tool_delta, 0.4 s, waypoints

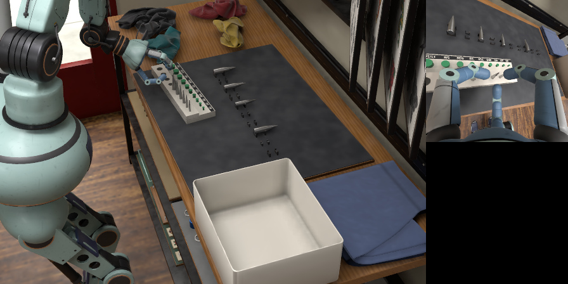R -167 1018 1643, 84 54 -5, -6 1 -100, 27, tips 0 -22 133, 18 11 133, -19 11 133. Base. Camera 1151, -2 62 78, 100 3 0

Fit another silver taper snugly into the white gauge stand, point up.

R521515536515452488499t500499499i500500500m500500500 B500500500
